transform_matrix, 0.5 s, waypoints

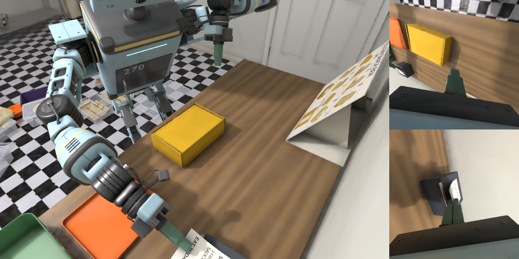R 869 -236 103, 83 37 -41, 37 18 91, 0. L 409 177 201, 35 -28 -89, -24 90 -37, 0. Base. Camera 1070 -312 642, -63 36 -69, 53 85 -4
right matrix: -0.414 0.373 0.830 0.869 0.910 0.181 0.372 -0.236 -0.011 0.910 -0.414 0.103; gripper: 0.000
left matrix: -0.904 -0.243 0.352 0.409 -0.349 0.895 -0.278 0.177 -0.247 -0.374 -0.894 0.201; gripper: 0.000
base: 0.000 0.000 0.000

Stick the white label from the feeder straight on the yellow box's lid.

right matrix: -0.413 0.373 0.831 0.866 0.911 0.182 0.371 -0.237 -0.012 0.910 -0.415 0.187; gripper: 0.001
left matrix: -0.904 -0.243 0.352 0.410 -0.349 0.895 -0.278 0.177 -0.247 -0.374 -0.894 0.200
